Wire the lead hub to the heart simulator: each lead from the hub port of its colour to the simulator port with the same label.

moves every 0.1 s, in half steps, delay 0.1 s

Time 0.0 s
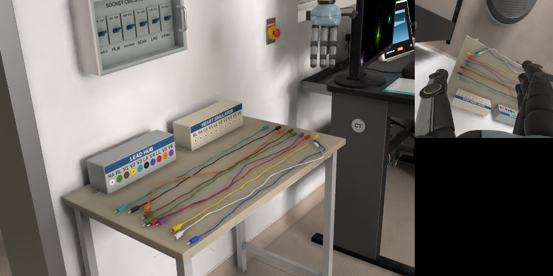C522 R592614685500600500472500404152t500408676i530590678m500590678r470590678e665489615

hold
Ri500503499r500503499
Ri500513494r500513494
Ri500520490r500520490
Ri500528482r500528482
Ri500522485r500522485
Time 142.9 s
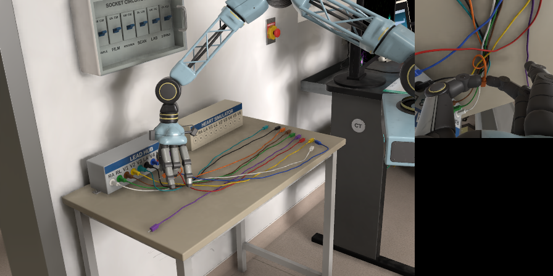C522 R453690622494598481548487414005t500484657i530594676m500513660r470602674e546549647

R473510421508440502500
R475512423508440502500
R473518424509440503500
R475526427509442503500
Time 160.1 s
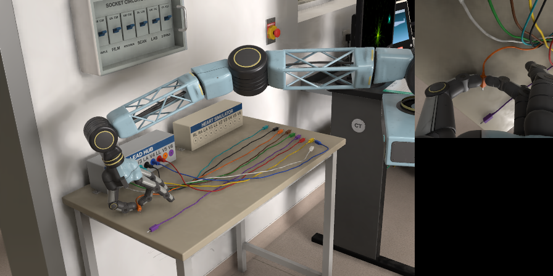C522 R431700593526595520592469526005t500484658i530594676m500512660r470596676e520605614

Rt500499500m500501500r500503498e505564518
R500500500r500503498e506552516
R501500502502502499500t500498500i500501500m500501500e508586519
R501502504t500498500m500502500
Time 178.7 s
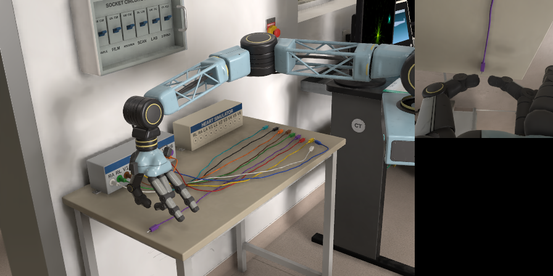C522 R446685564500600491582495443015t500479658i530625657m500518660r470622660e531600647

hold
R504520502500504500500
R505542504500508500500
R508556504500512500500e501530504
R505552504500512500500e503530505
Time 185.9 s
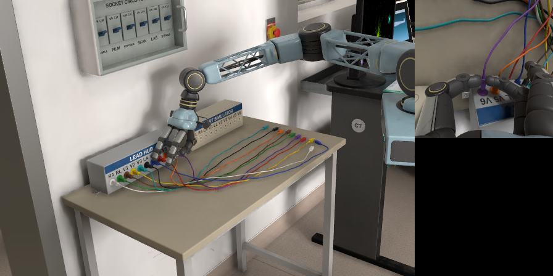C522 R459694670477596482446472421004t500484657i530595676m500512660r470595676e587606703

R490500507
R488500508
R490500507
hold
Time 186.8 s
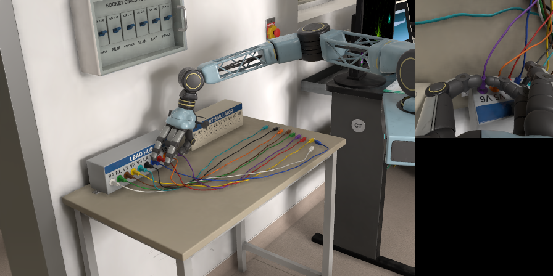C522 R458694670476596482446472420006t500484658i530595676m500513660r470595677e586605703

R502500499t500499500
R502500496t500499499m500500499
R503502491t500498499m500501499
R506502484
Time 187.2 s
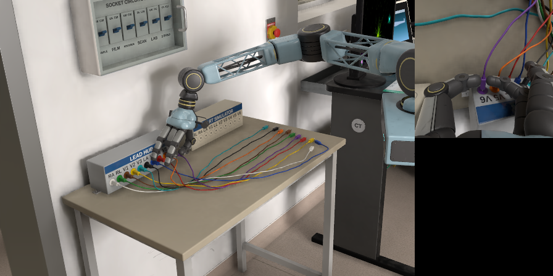C522 R459694670477596482446472421009t500482657i530595676m500514660r470595677e587606703

R509502484502498503500
R508498490504494507500t500501501i500530480m500499501r500530480
R507500496t500505501m500496501
hold
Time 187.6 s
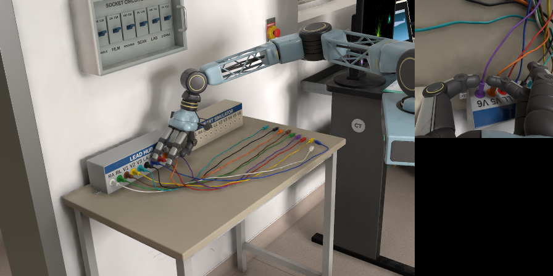C522 R460694667475595483449472419010t500481657i530608669m500515660r470608669e588606704

Rt500505500m500495500
R498498501t500504500m500495500
R497496502t500499500m500499500
R493494504t500502498i500498502m500495497r500498502
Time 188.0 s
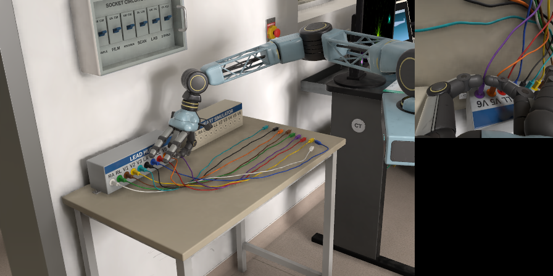C522 R460694667475595483449472419001t500486658i530624657m500510661r470624657e588605704

R491496508t500505497i500495505m500491495r500493506
R487498513t500508496i500493506m500488493
R482500517t500508496i500492506m500487493r500492506
R481498515i500492506m500490494r500492506
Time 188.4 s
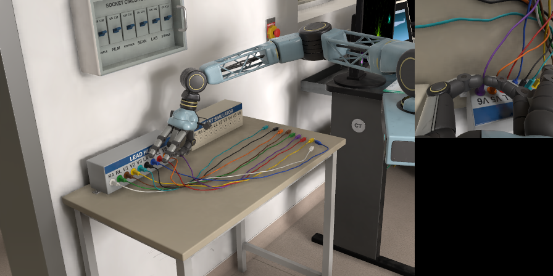C522 R459694669475595483448472419000t500486657i530619662m500508659r470619662e588605703

R481496515t500505498i500492506m500493496r500492506
Rt500503499i500492505m500496498r500492505e492504498
R488496508i500495503r500495503
R494498502i500499500r500499500
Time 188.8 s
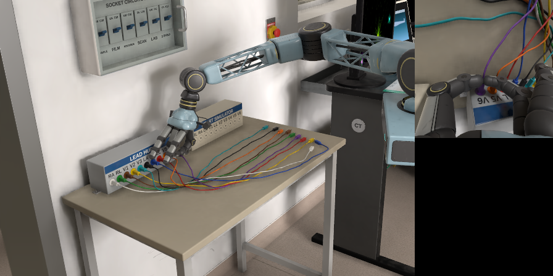C522 R459694669475595483448472419000t500486658i530608669m500508660r470608669e587606703

R499500498i500503498r500503498
R501500497
Ri500503498r500503498
hold
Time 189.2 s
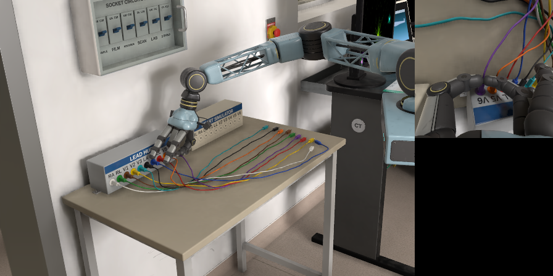C522 R459694669474595484448472419000t500486658i530611667m500508660r470611667e588605704

R498500497
hold
hold
Rt500504498m500495497
R501500497t500503499i500501500m500496498r500501499
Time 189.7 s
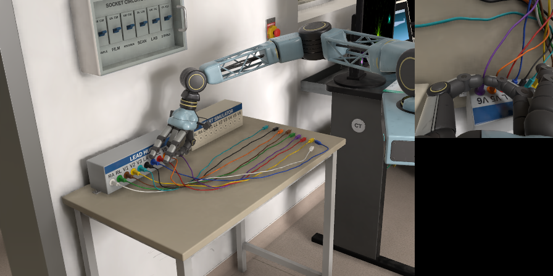C522 R459694668474595483448472419000t500486658i530613666m500508660r470612666e588605703

R502500499t500499499i500506496m500502499r500506496e502504503
R506496498t500495500i500510493m500508500r500509493e504502502
R508488497t500494500i500510492m500510500r500509493e508498504
R512476497t500494500i500507494r500508494e511484505
R516468494m500504501e514482507
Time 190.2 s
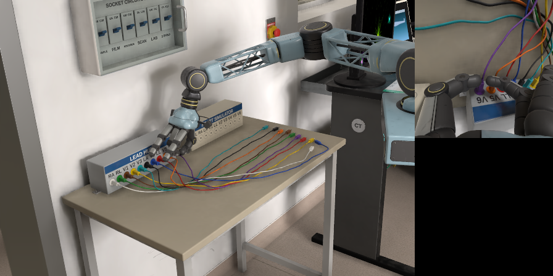C522 R461692668475595483449472419012t500481658i530623659m500517659r470622659e589604704

R522456493i500503497e520472508
R529446490e529464512
R545440491502504496500e531452510
R557426495504514492500e536434510
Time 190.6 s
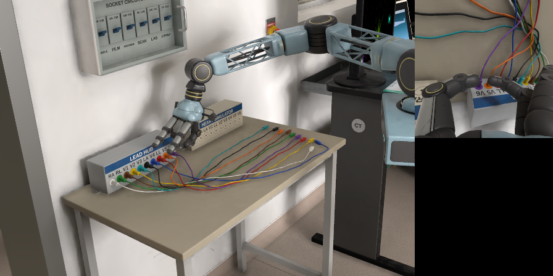C522 R466681666475595484448473419015t500480657i530622659m500518660r470625657e595597706

R569430499505520487500e535424505
R573432504507524486500e536420503
R571444505507522486500e534432501
R565452507505518487500
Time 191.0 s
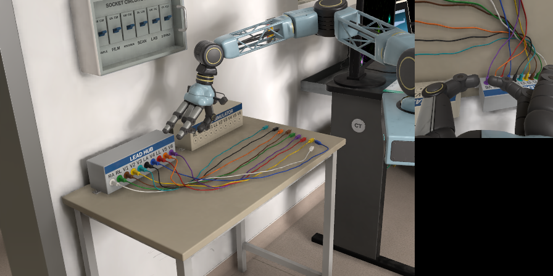C522 R479670667480598492436480426015t500480657i530622659m500518660r470625657e601585707

R548468506503512491500
R523484506
R506496501
hold
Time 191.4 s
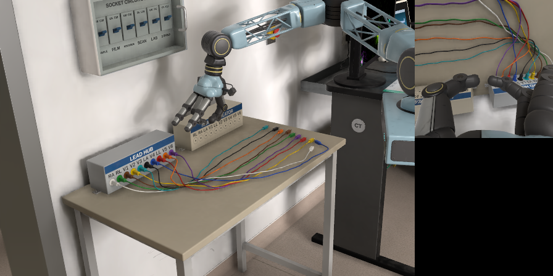C522 R487664668484599495430485430015t500480657i530622659m500518660r470625657e606576707

hold
hold
R502502499499502498500
R503506498
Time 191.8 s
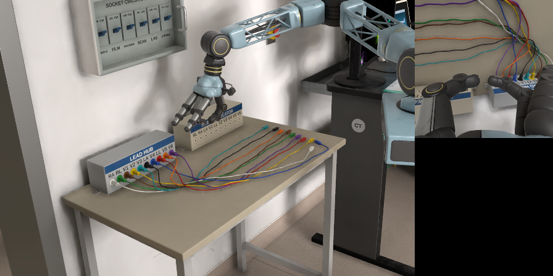C522 R487664668485599495429485431015t500480657i530622659m500518660r470625657e606576707

R508510497498502497500e498492497
R512516497499504496500e497484495
R516520494498506494500e498478494
R522528493498508494500e497474492
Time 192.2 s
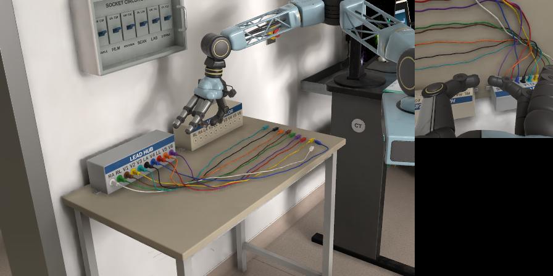C522 R489667667487599495427487433015t500480657i530622659m500518660r470625657e605574706

R528532495497510492500e499470491
R535536498496512491500e497464488
R540538499495514489500e498460487
R544540504495516489500e496456483
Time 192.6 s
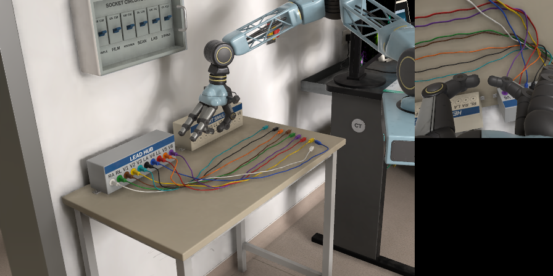C522 R496675666493599493421490439015t500480657i530622659m500518660r470625657e605567704

R549540508497520488500e498454482
R555540514497524488500e498450479
R560540517497526488500e500448478
R564536524498528487500e500444476
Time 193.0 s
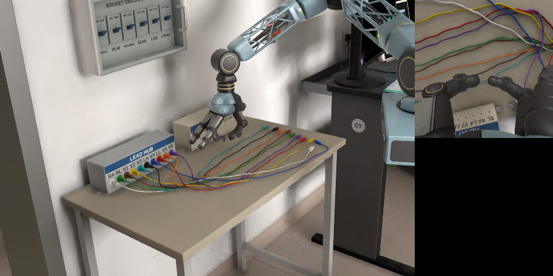C522 R505682668499600491413495451015t500480657i530622659m500518660r470625657e605560701

R567532532499532488500e501444473
R571528537499534488500e503442472
R572524543501538490500e504442471
R573520547503540491500e503442469
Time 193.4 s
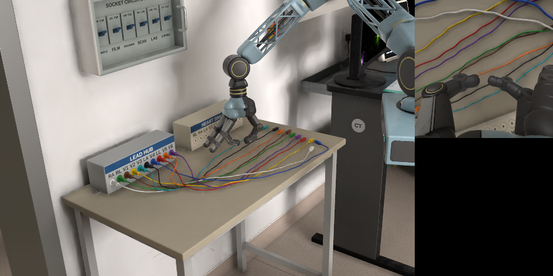C522 R519688675505599490404502472015t500480657i530622659m500518660r470625657e605548696

R575514553504542492500e505442465
R574506556506542494500e507442464
R573500562507542496500e509444463
R571494563508542497500e506446462
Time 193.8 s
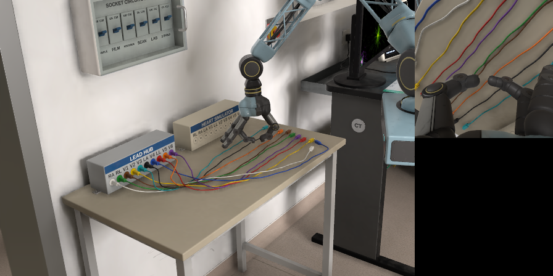C522 R534691686506599492400506501015t500480657i530622659m500518660r470625657e606537690

R570490564509542499500e508448461
R567484563510542501500e509450463
R566482562510540501500e509454463
R562480560510538501500e507458464
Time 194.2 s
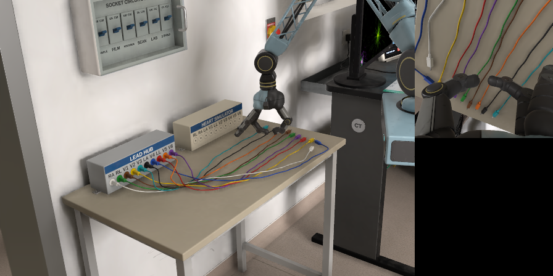C522 R550688700504600497406505534015t500480657i530622659m500518660r470625657e609524681

R558478557511536502500e506462467
R553476554511532502500e508464468
R548476547511530502500e507468471
R541478540509526503500e507474474
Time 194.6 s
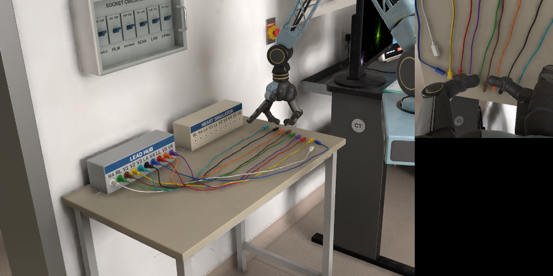C522 R560684710503600502415501553015t500480657i530622659m500518660r470625657e611518676

R536478536509522503500e503476476
R530482530507518503500e502482482
R523486523506514501500
R514492514503508501500
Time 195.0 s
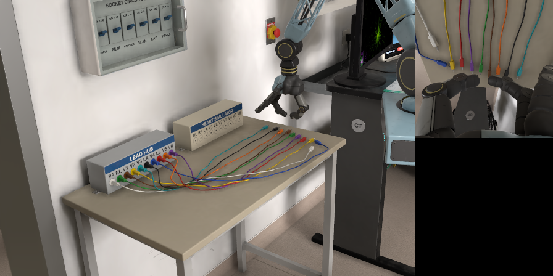C522 R567680717501600508425495566015t500480657i530622659m500518660r470625657e612513671

R507494507503504501500
hold
hold
hold
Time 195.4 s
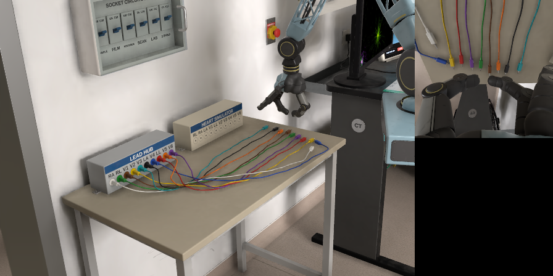C522 R568679718501600509427494568015t500480657i530622659m500518660r470625657e613512670

R502500499
R502502499
R501518502
R499538506
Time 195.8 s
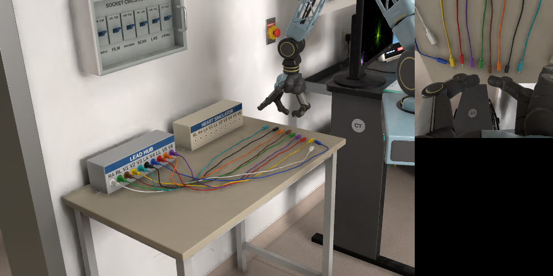C522 R568679718501600509426494568015t500480657i530622659m500518660r470625657e613512670

R497554507
R496558505
R498552504500500500500
R499546503
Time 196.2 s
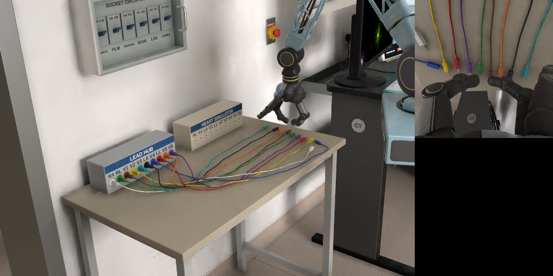C522 R568690720501600509426495568015t500480657i530622659m500518660r470625657e608518675

R499538503
R500530500
R500518500
R500506500500500500500
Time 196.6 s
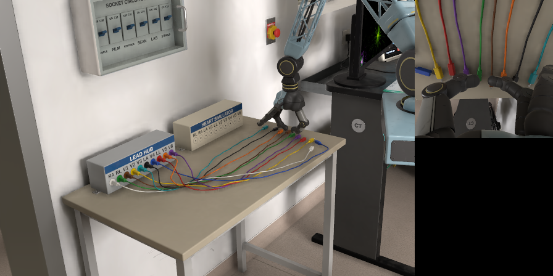C522 R568697720501600508426495568015t500480657i530622659m500518660r470625657e603524679

R500500500
hold
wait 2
R500506500
R500510500
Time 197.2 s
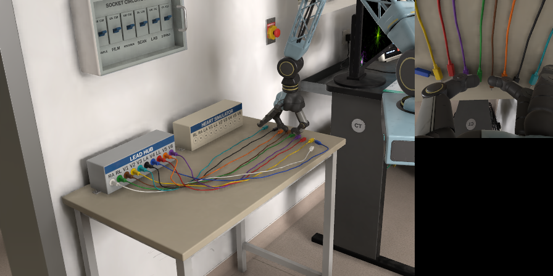C522 R568698720501600508426495568015t500480657i530622659m500518660r470625657e603525679

R500514500
R500512500
R500498500t500500501
Rt500499502
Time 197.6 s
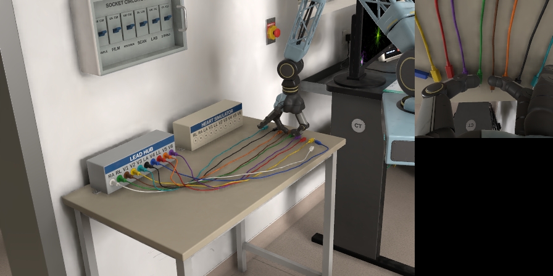C522 R568699720501600508426495568014t500481656i530622659m500518660r470625657e602526680

Rt500499502
Rt500500501
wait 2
R495494489499500498500t500498501m500501500
R491488480m500502500
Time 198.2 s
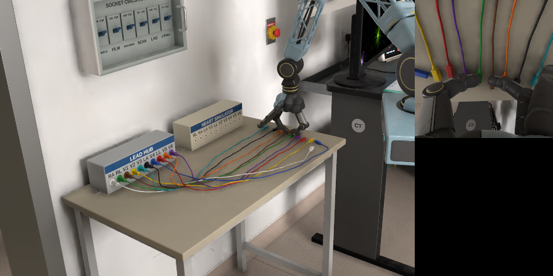C522 R568699720501600508426495568015t500480658i530622659m500518660r470625657e602525679

R485496471498500497500t500498500
R487510470498500497500
R489522481498500497500
R496522491
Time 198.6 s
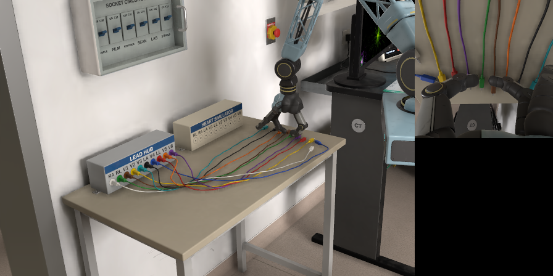C522 R565698715503600507426497568018t500478658i530622659m500520660r470625657e599525677

R505514504
R514506510
R517504515r500502498
R516504516r500500499
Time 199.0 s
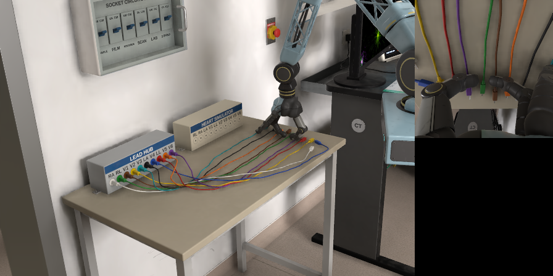C522 R566701715504600507426498568018t500478658i530622659m500520660r470625657e598527678

R511504512
Rt500499501m500501500r500501499
Rr500505496
Rt500501501i500503498m500499500r500504497
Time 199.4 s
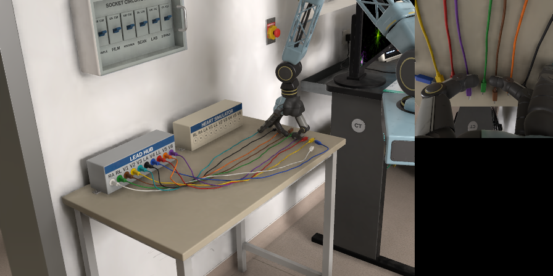C522 R568701717504600506426498568018t500479657i530622659m500520660r470621660e600527679

R502502503t500504501m500495500
hold
Rt500504500m500495500
Rt500504500m500495500
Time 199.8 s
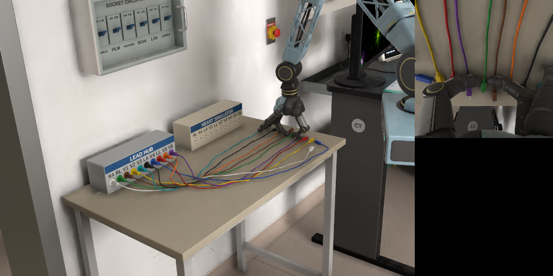C522 R568701717504600506426498568011t500482657i530624657m500516660r470623658e600527679

hold
Rt500503500m500496500
Rt500503500m500495500
Rt500503500
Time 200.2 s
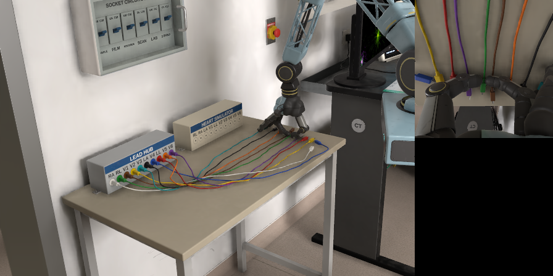C522 R568702717504600507426498568004t500485657i530625657m500512660r470623659e600527679

Rt500499500m500500501
Rt500502499i500498502m500496498r500500499
Rt500504498i500493506m500492496r500497503
Rt500506497m500490495r500493506
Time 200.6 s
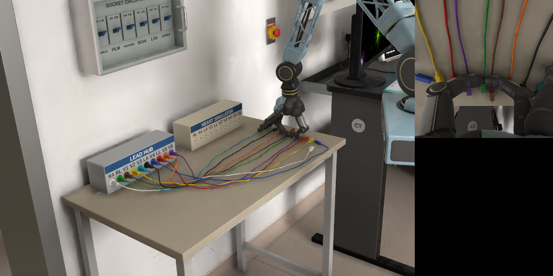C522 R568701717504600507426498568001t500485658i530624658m500510660r470621660e600527679

Ri500492506m500493497r500492506
Ri500492506m500493496r500492506
Rt500505497i500492506m500492496r500492506
Ri500492506r500492505
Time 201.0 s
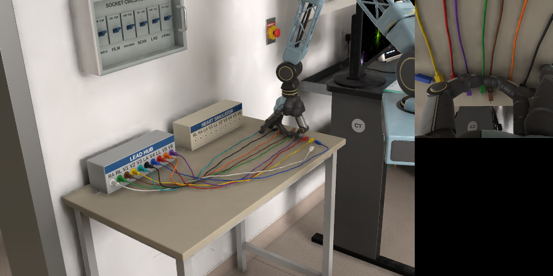C522 R568702717503600507426498568000t500487657i530617663m500508659r470614666e600527679

Ri500492505
Rt500506497i500492505
Ri500492505r500493504
Ri500492505r500492505
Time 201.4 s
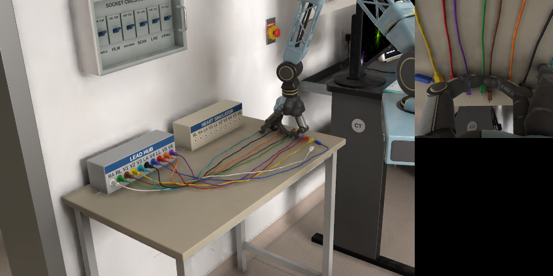C522 R568701718502600508426497568000t500487657i530613666m500508659r470609669e600527679

Ri500494504r500494503
Rt500503498i500496503m500495497r500497502
Rt500498499i500503498m500503499r500505497
R503502498t500493501i500505496m500509501r500506496
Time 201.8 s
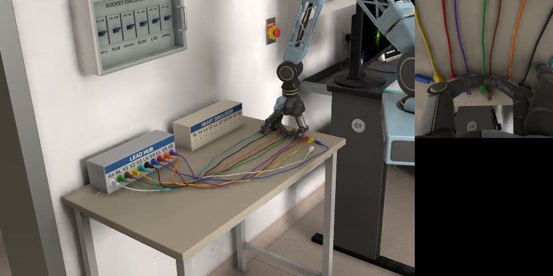C522 R568701718502600508426496568000t500487657i530612666m500508659r470607670e600527679

Rt500491501i500506496m500511501r500515489
R505500504t500491501i500507495r500516487
R508500509t500493501i500509493m500506501r500512490
R509500510i500505495r500504496
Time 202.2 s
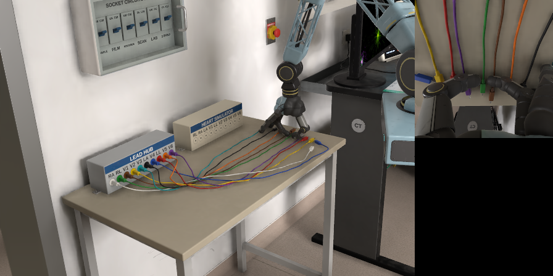C522 R568701717503600507426498568014t500480658i530620661m500517660r470621661e600527679

R507502507i500503497
R503502505r500502498
Ri500504496
R501502502
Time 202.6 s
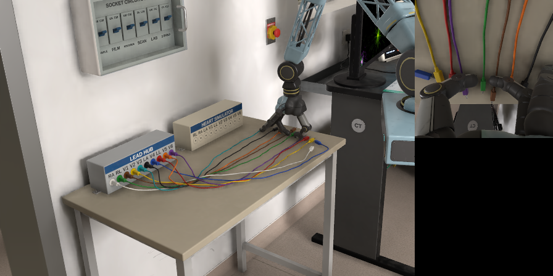C522 R570701719504600507426498568020t500476658i530622660m500520660r470621660e601527680

Rt500501500i500503497r500502498
Rt500505500m500496500r500502498
Rm500495500
Rt500505500m500495500
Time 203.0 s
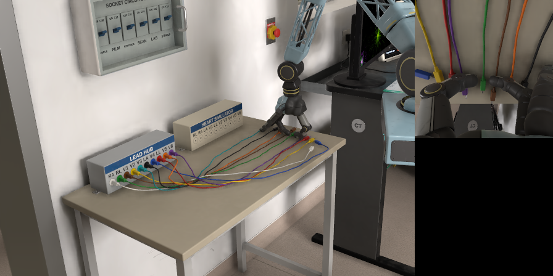C522 R570701719504600507426498568019t500477658i530621660m500520660r470622659e601527680

R500502500t500504500m500495500
Rt500504500m500495500
Rm500495500
Rt500499500m500499500
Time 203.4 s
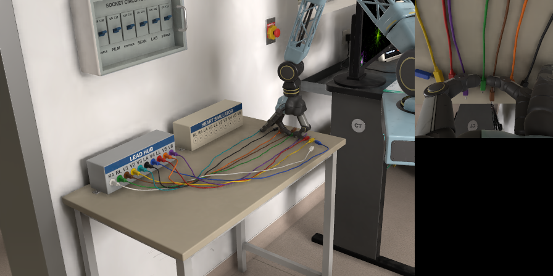C522 R570701719504600507426498568008t500482658i530621661m500514660r470622659e601527680

Rt500502498i500503498m500495497r500501499
Rt500505497i500499501m500492495r500497502
Rt500506497i500494505m500490495r500493505
Ri500492506r500492506
